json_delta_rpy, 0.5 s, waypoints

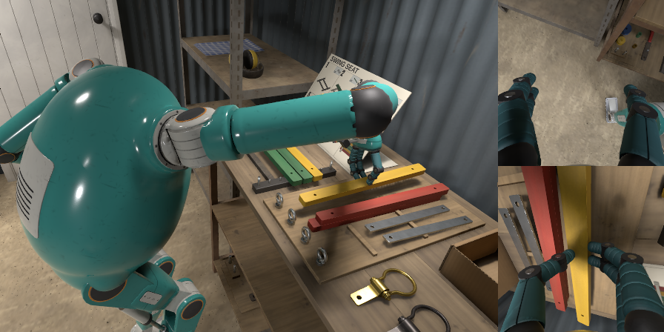R 520 -395 894, -8 -25 -96, 30 92 -26, 17, tips 0 -18 144, 12 17 145, -12 17 145. L 163 372 583, 51 0 -86, 0 -100 0, 126, tips 0 75 145, 12 -74 147, -12 -74 147. Base. Camera -251 -755 1441, 56 62 -55, 75 -66 3

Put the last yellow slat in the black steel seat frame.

{"right": {"position": {"x": -5.1, "y": 1.7, "z": 29.0}, "rotation": {"roll": 0.0, "pitch": 0.1, "yaw": 0.0}, "grip": 0.02, "thumb": {"thumb_x": 0.0, "thumb_y": 29.7, "thumb_z": -16.4}, "index": {"index_x": 0.0, "index_y": -21.1, "index_z": -9.5}, "middle": {"middle_x": 0.0, "middle_y": -21.3, "middle_z": -9.5}}, "left": {"position": {"x": -0.1, "y": 0.0, "z": -0.1}}}
